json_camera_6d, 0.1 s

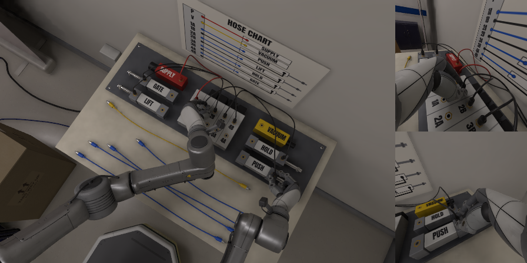R 260 148 1007, -21 -44 87, 95 -32 7, 0, tips 16 38 135, 23 60 136, 6 49 68, -11 46 61. L 26 -91 1058, 44 -32 84, 75 64 -14, 0, tips 17 -40 134, 17 -63 136, 7 -48 68, -11 -47 61. Base. Camera 1087, 0 -23 -97
{"right": {"position": [0.260, 0.148, 1.007], "rotation": [-0.245, -0.842, -0.481, 0.946, -0.316, 0.072], "gripper": 0.000, "thumb": [0.016, 0.038, 0.135], "index": [0.023, 0.060, 0.136], "middle": [0.006, 0.049, 0.068], "ring": [-0.011, 0.046, 0.061]}, "left": {"position": [0.026, -0.091, 1.058], "rotation": [0.490, -0.697, -0.524, 0.755, 0.640, -0.145], "gripper": 0.000, "thumb": [0.017, -0.040, 0.134], "index": [0.017, -0.063, 0.136], "middle": [0.007, -0.048, 0.068], "ring": [-0.011, -0.047, 0.061]}, "base": [0.000, 0.000, 0.000]}

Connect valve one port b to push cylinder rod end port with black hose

{"right": {"position": [0.261, 0.147, 1.010], "rotation": [-0.244, -0.843, -0.480, 0.946, -0.316, 0.073], "gripper": 0.000, "thumb": [0.019, 0.070, 0.121], "index": [0.023, 0.031, 0.121], "middle": [0.006, 0.049, 0.068], "ring": [-0.011, 0.046, 0.061]}, "left": {"position": [0.026, -0.091, 1.062], "rotation": [0.492, -0.698, -0.520, 0.754, 0.640, -0.146], "gripper": 0.000, "thumb": [0.021, -0.064, 0.124], "index": [0.022, -0.038, 0.125], "middle": [0.007, -0.048, 0.068], "ring": [-0.011, -0.047, 0.060]}, "base": [0.000, 0.000, 0.000]}
